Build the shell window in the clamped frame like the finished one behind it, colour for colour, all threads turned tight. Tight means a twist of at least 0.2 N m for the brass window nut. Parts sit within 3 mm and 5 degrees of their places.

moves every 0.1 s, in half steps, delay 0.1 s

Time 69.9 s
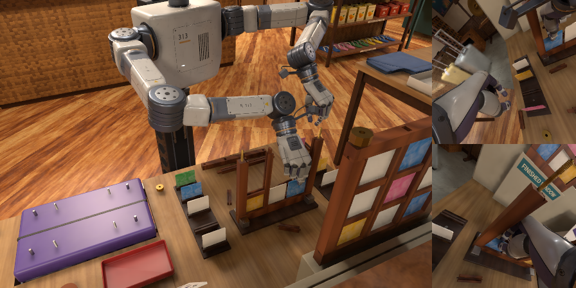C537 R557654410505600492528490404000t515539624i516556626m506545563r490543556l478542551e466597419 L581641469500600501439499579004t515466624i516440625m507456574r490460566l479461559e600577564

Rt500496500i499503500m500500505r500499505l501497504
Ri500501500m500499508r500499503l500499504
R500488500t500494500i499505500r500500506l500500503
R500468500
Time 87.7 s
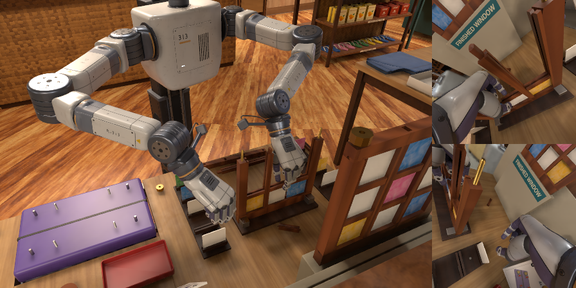C537 R499642368500600500588500453009t515529625i515564626m506543574r490540566l478540559e402583411 L543649405499600500460500592012t515472624i515434625m507456569r490460561l479461556e574584499

L468482556m499500505r500501503l500500503e522478520
L446514585501502499500e525492526
Re500500500 L432534591m500500502r500500502l501501502e517510517
Re499500501 L425546583r500499502e506520506
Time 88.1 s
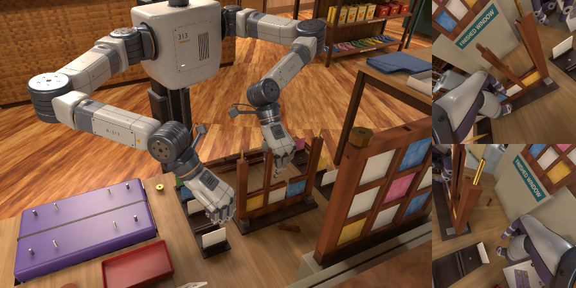C537 R498642368500600500589500453009t515529625i515564626m506543574r490540566l478540559e402583411 L534649418500600499461500592014t515473624i515433625m506456573r490461564l479461559e578582503

L419550578501502501500e497524497
L418554576
L418556576501504499500
L421556576
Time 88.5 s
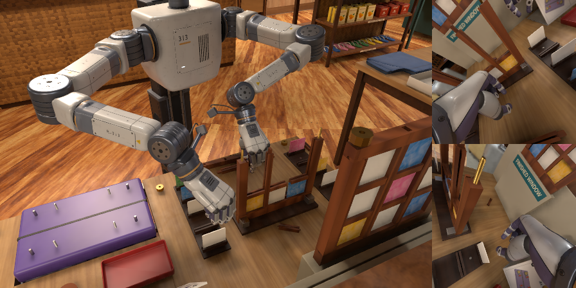C537 R498642368500600500588500453009t515529625i515564626m506543574r490540566l478540559e402584411 L519659433500600500462500592014t515473624i515433625m506457574r490460566l479461559e576588502

L424556576e473544481
L431548567501502501500e471538481
L448532547e478526485
L468520528
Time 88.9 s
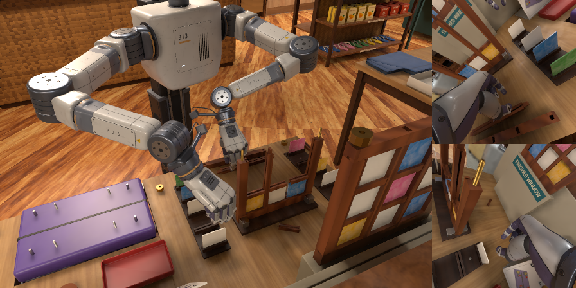C537 R498641368500600500589500453009t515529625i515564626m506543574r490540566l478540559e402583411 L505668446500600500463500593014t515473624i515433625m506457574r490460566l479461559e571596498

hold
L497502503
hold
hold
L500518500
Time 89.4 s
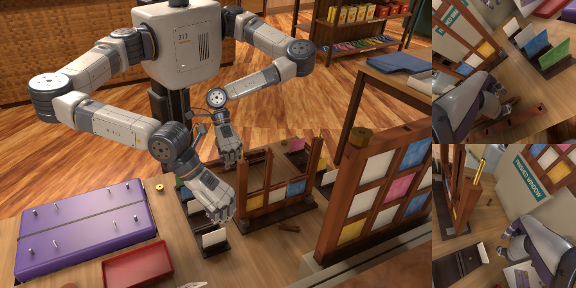C537 R499642368500600500589500453009t515529625i515564626m506543574r490540566l478540559e402583411 L504669447500600500463500593014t515473624i515433625m506457574r490460566l479461559e570597498

L501534501
L501540501
L501528501t500496500i500505500
L500514500
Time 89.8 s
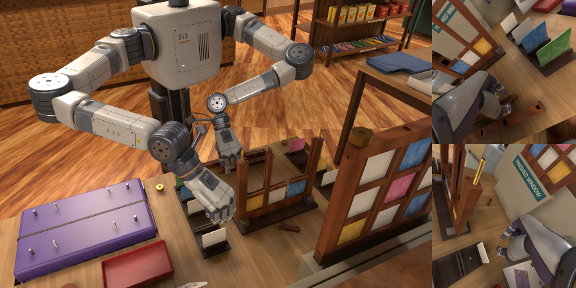C537 R499642368500600500588500453009t515529625i515564626m506543574r490540566l478540559e402583411 L504675447500600500463499593013t515473624i515434625m506457574r490460566l479461559e570601499

L500506500i500505500
Lt500497500i500505500
L500502500t500497500i500505500
Lt500497500i501505500
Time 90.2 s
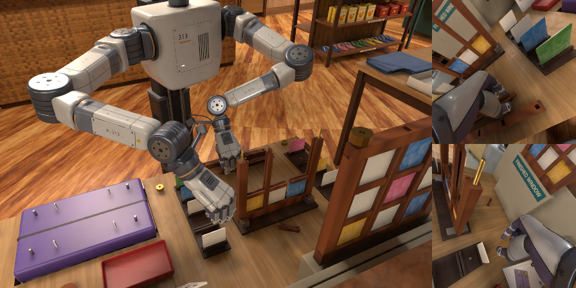C537 R498641368500600500588500453009t515529625i515564626m506543574r490540566l478540559e402583411 L504676447500600500463500593006t515469624i515440626m506457574r490460566l479461559e570602499

Lt500499500i500503499
Lm500500498r500500498l500500499
L500490500t500498499m500500497l500500498e499488496
L501472501r500500497e506474497
L507442502t500496499i500503499m500500498r500499498l500499498
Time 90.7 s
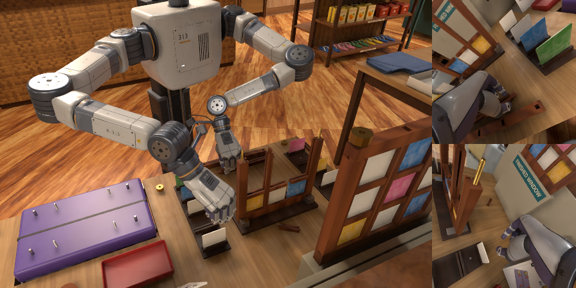C537 R498642368500600500588500453009t515529625i515564626m506543574r490540566l478540559e402583411 L504675447500600500463500593006t515469624i516441625m506456572r490460564l479461558e570600498

L513418504
L524400508
L535394513e536430526
L549396519e547422541
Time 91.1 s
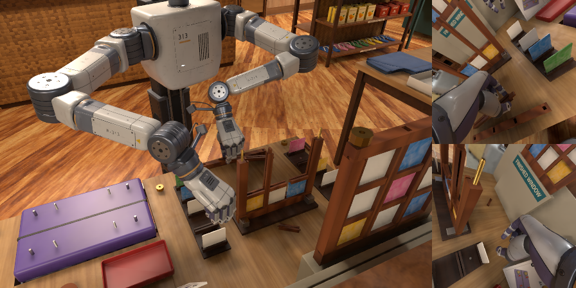C537 R498642368500600500589500453009t515529625i515564626m506543574r490540566l478540559e402583411 L508656449500600500463500593006t515469624i516441625m506456571r490459563l479460557e576589501

L556402524
L567410527
L576418530
L586430534e556452596
